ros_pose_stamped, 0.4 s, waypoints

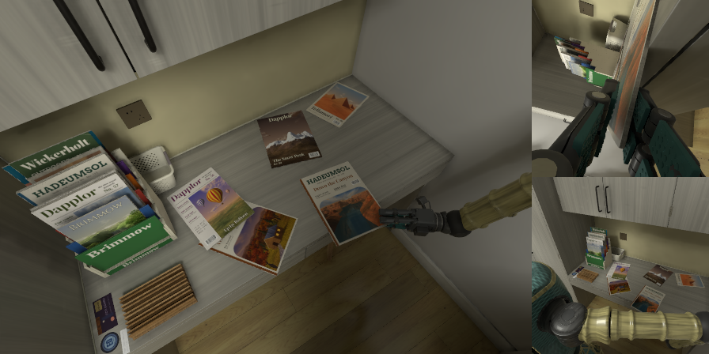R 560 -425 6, 57 82 -1, 0 -1 -100, 17. Base. Camera 340 66 909, 52 -20 -83, -46 -89 -7
pose: {position: {x: 0.5596, y: -0.4247, z: 0.0064}, orientation: {x: -0.678, y: 0.210, z: -0.211, w: 0.672}}
gripper: {position: 0.0166}
base: {forward: 0.0000, left: 0.0000, turn_left: 0.000}

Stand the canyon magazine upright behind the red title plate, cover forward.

pose: {position: {x: 0.5595, y: -0.4281, z: 0.0057}, orientation: {x: -0.680, y: 0.210, z: -0.209, w: 0.670}}
gripper: {position: 0.0000}
